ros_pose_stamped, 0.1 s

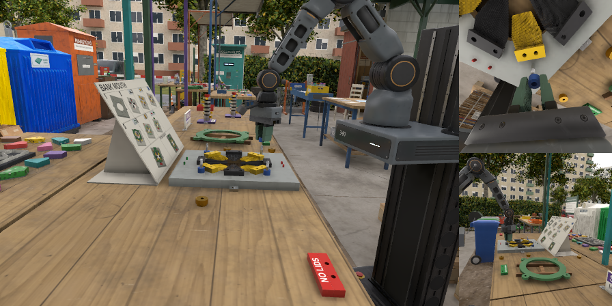R 459 -76 92, 1 0 -100, 53 -85 1, 18. Base. Camera 780 882 302, -20 -94 -26, -98 20 3
pose: {position: {x: 0.4592, y: -0.0761, z: 0.0923}, orientation: {x: 0.961, y: 0.276, z: 0.005, w: 0.002}}
gripper: {position: 0.0184}
base: {forward: 0.0000, left: 0.0000, turn_left: 0.000}

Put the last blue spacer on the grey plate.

pose: {position: {x: 0.4589, y: -0.0742, z: 0.0896}, orientation: {x: 0.959, y: 0.282, z: 0.005, w: 0.000}}
gripper: {position: 0.0102}
